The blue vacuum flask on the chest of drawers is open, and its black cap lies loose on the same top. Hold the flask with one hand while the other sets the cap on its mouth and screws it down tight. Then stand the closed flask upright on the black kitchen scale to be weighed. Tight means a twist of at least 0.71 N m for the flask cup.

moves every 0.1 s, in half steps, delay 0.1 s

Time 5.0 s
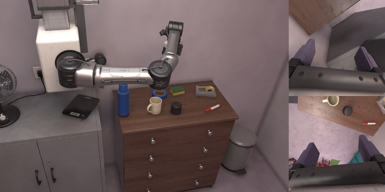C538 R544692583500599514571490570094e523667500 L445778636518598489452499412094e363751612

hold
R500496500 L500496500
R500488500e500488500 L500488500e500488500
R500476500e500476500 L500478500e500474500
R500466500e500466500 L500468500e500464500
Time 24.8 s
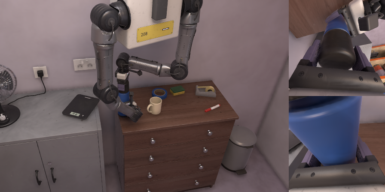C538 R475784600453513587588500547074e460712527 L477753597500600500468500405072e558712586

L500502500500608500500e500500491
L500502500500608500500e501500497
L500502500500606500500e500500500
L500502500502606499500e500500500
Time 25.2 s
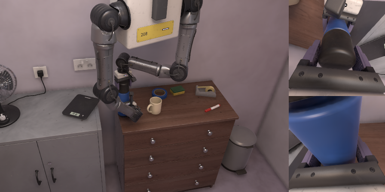C538 R475784600453514587588500547074e460712527 L477753597500600499409500460072e557711581

L500502500500606500500e501502506
L500502500500606500500e501500506
L500502500502594499500e500500500
L500502500500582500500e498500497
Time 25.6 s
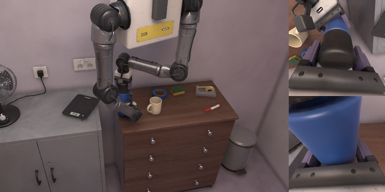C538 R475784600453514587588500547074e460712527 L477753597500600500407500538072e557711581

L500502500499568498500e498500501
L500502500499554498500e499498498
L500502500500544500500e499500498
L500502500499538498500e498502501
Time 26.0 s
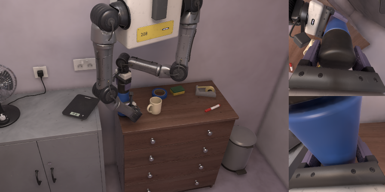C538 R475784600455514588589500545074e459712527 L477754597499600500434500575072e557711581

L501502502499532498500
L502502499500526500500
L502502499499520498500
L501502502
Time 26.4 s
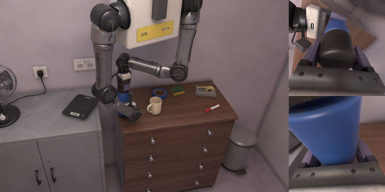C538 R475784600456514589590500544074e458712527 L477754597499600500447500585072e557711580

hold
hold
L500500500500500500500
hold
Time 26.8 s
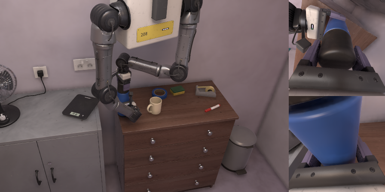C538 R475784600456514589590500544074e458712527 L477754597499600500447500585072e557711580

L500500500
hold
L500500500500504500523
hold
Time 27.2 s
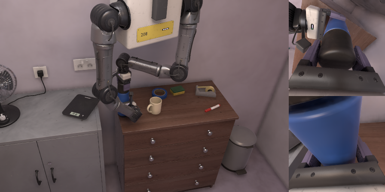C538 R475784600455514588589500546074e459712527 L477754597499600500446500584072e557711580

hold
hold
hold
hold
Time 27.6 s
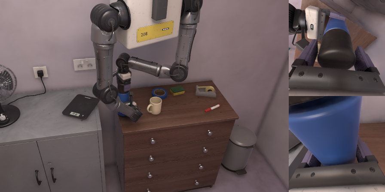C538 R475784600453514587588500547074e460712527 L477754597499600500447500585088e557711580

hold
hold
L500494500500504500500
L500478500499508498500
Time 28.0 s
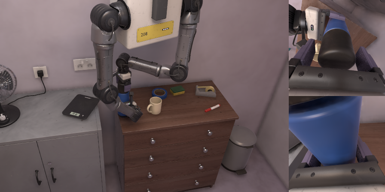C538 R475784600453514587588500547074e460712527 L477754597499600500448500585094e557711579

L500458500
L500438500
L507430492500500504500
L518438476502500515500
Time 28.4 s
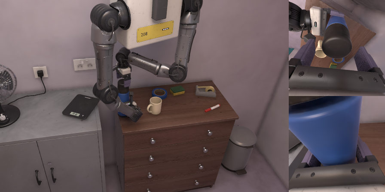C538 R475784600453514587588500547074e460712527 L477743597499600499451500587094e556710578

R500494500 L531454462502500524500
R498478501 L534472458502500531500
R501456502 L532482459501500534500e592486480
R501438502 L532484459502500536500
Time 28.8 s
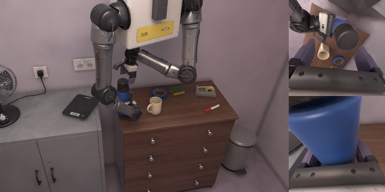C538 R475781600453514587588501548074e458712525 L484733589480598501452489587094e568709571

R500432500 L532482459500500537500
R500434500 L531482457500500537500
R501438502 L530482460502500536500
R501448502 L529482463501500534500
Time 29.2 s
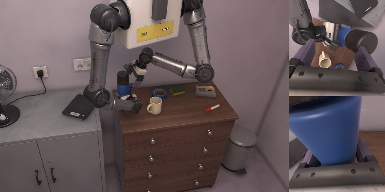C538 R475767600453515587588501547074e450710517 L490729579454589502457476587094e589703568

R500462500 L529484465502500531500
R500480500 L524486470501500527500
L520488475501500522500
L516490479501500518500
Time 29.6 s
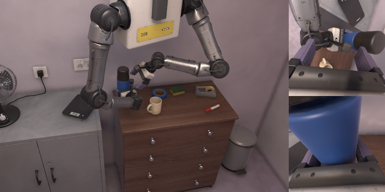C538 R475761600453514587588501547074e447709513 L496726572435576502463466587094e606695567

L513492486501500513500e530484508
Le516494512
L500500500
hold
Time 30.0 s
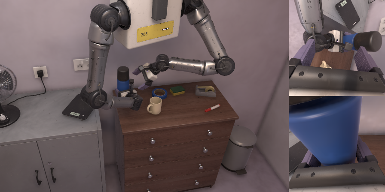C538 R475761600453514587588500547074e447709513 L499724570430571503466463587094e613691568

hold
R480496502
R458496503500498500500
R438494505
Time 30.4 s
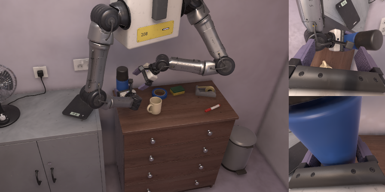C538 R474761600453514587588500547074e446709513 L499724570430571503466463586094e613691568

R429492504503498501500
R415492505503496501500
R406492505501496502500
R402488505501496502500
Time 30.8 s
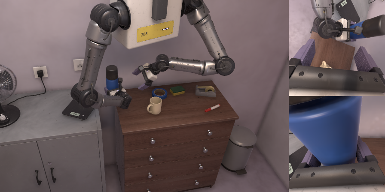C538 R456760601451514586587500549074e437706511 L499724570430571503466463587094e613691568

R403488503500496500500
R403488503500496500500
R403486504501496502500
R403486504501496502500
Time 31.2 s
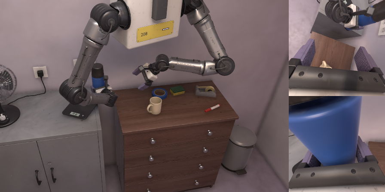C538 R434758602449514585585500552074e424701510 L499724570430571503466463586094e613691568

R405488503500496500500
R411496502500494500500
R420504502501494502500
R440518500501494502500 L500500500
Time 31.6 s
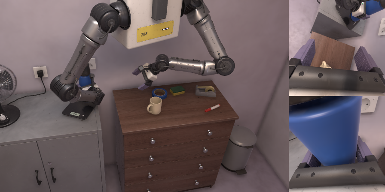C538 R414757603446514583584500555074e415696509 L498724570430571503466463586094e613691568

R461528499500496500500
R484532500500496500500
R496526500
R502514499
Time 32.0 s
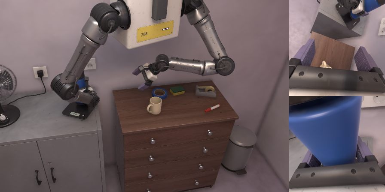C538 R407763603443513581582500558074e414696513 L499724570430571503466463586094e613691568

R499502498
hold
hold
R500498500
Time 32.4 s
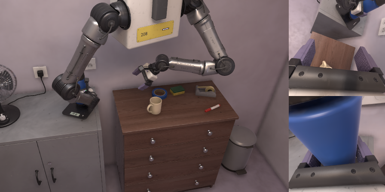C538 R407765602443513581582500558074e416697514 L499724570430571503466463587094e613691568

R500502500
R500506500
R498508501
R498508501
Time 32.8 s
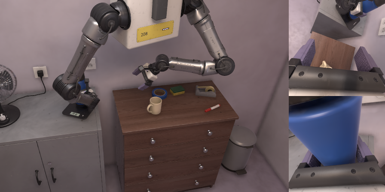C538 R407766602443513581582500558074e416698514 L499724570430571503466463586094e613691568

R500508500
R500510500
R502498499
hold
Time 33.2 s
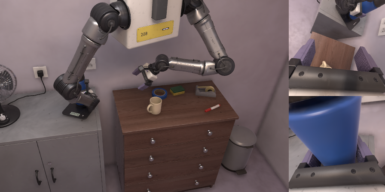C538 R406767603443512581582500558074e417698516 L498724569430571503466463587094e613691568

R500498500
hold
hold
hold
